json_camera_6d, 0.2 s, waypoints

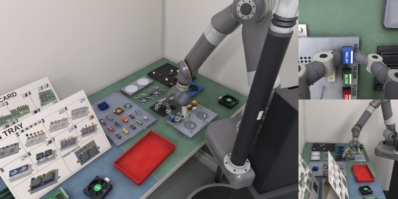R 124 84 1225, -17 80 57, -66 -52 54, 16, tips 0 -22 174, 30 95 176, 0 18 177, -30 96 176. Base. Camera 885, -3 -78 -63
{"arm": {"position": [0.124, 0.084, 1.225], "rotation": [-0.732, 0.288, -0.618, -0.661, -0.523, 0.539], "gripper": 0.016, "thumb": [0.000, -0.022, 0.174], "index": [0.030, 0.095, 0.176], "middle": [0.000, 0.018, 0.177], "ring": [-0.030, 0.096, 0.176]}, "base": [0.000, 0.000, 0.000]}

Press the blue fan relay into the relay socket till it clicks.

{"arm": {"position": [0.123, 0.070, 1.213], "rotation": [-0.732, 0.288, -0.618, -0.661, -0.523, 0.538], "gripper": 0.019, "thumb": [0.000, -0.022, 0.174], "index": [0.030, 0.104, 0.172], "middle": [0.000, 0.021, 0.178], "ring": [-0.030, 0.104, 0.172]}, "base": [0.000, 0.000, 0.000]}
